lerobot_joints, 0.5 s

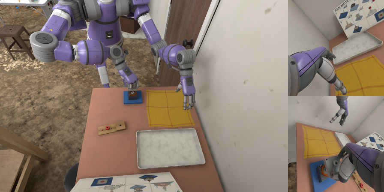R joints 112 32 -110 123 38 -64 85, 446 0 922, 1 2 -100, 92 39 2, 8, tips 17 29 106, 18 61 108, 7 44 66, -10 42 59. L joints 70 12 -9 77 19 -85 -3, 659 200 961, 0 0 -100, -99 17 0, 96, tips 15 12 123, 21 -106 124, 4 -106 125, -13 -107 122. Torso joints 453. Base. Camera 960 -206 1564, -52 30 -80, 43 90 6
{"right_j1.pos": 112.1, "right_j2.pos": 32.1, "right_j3.pos": -109.6, "right_j4.pos": 122.6, "right_j5.pos": 37.8, "right_j6.pos": -63.7, "right_j7.pos": 84.7, "right_grip.pos": 9, "right_thumb_x.pos": 17.1, "right_thumb_y.pos": 29.4, "right_thumb_z.pos": 106.4, "right_index_x.pos": 18.2, "right_index_y.pos": 61.2, "right_index_z.pos": 107.6, "right_middle_x.pos": 6.6, "right_middle_y.pos": 44.1, "right_middle_z.pos": 66.1, "right_ring_x.pos": -10.0, "right_ring_y.pos": 41.9, "right_ring_z.pos": 58.5, "left_j1.pos": 69.9, "left_j2.pos": 12.1, "left_j3.pos": -8.8, "left_j4.pos": 77.2, "left_j5.pos": 19.1, "left_j6.pos": -84.8, "left_j7.pos": -2.7, "left_grip.pos": 100, "left_thumb_x.pos": 15.0, "left_thumb_y.pos": 12.0, "left_thumb_z.pos": 123.1, "left_index_x.pos": 21.1, "left_index_y.pos": -105.7, "left_index_z.pos": 124.2, "left_middle_x.pos": 4.0, "left_middle_y.pos": -106.2, "left_middle_z.pos": 125.3, "left_ring_x.pos": -12.5, "left_ring_y.pos": -106.9, "left_ring_z.pos": 121.5, "t1.pos": 452.6, "forward.pos": 0.0, "left.pos": 0.0, "turn_left.pos": 0.0}

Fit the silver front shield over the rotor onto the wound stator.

{"right_j1.pos": 108.2, "right_j2.pos": 31.1, "right_j3.pos": -111.7, "right_j4.pos": 119.9, "right_j5.pos": 32.5, "right_j6.pos": -62.0, "right_j7.pos": 86.3, "right_grip.pos": 6, "right_thumb_x.pos": 16.9, "right_thumb_y.pos": 30.8, "right_thumb_z.pos": 105.6, "right_index_x.pos": 18.8, "right_index_y.pos": 57.8, "right_index_z.pos": 106.0, "right_middle_x.pos": 6.6, "right_middle_y.pos": 44.1, "right_middle_z.pos": 65.6, "right_ring_x.pos": -10.0, "right_ring_y.pos": 42.4, "right_ring_z.pos": 58.0, "left_j1.pos": 70.0, "left_j2.pos": 12.2, "left_j3.pos": -8.8, "left_j4.pos": 77.3, "left_j5.pos": 19.1, "left_j6.pos": -84.9, "left_j7.pos": -2.7, "left_grip.pos": 100, "left_thumb_x.pos": 15.0, "left_thumb_y.pos": 12.0, "left_thumb_z.pos": 123.1, "left_index_x.pos": 21.1, "left_index_y.pos": -105.7, "left_index_z.pos": 124.2, "left_middle_x.pos": 4.0, "left_middle_y.pos": -106.2, "left_middle_z.pos": 125.3, "left_ring_x.pos": -12.5, "left_ring_y.pos": -106.9, "left_ring_z.pos": 121.5, "t1.pos": 452.1, "forward.pos": 0.0, "left.pos": -0.1, "turn_left.pos": 0.0}
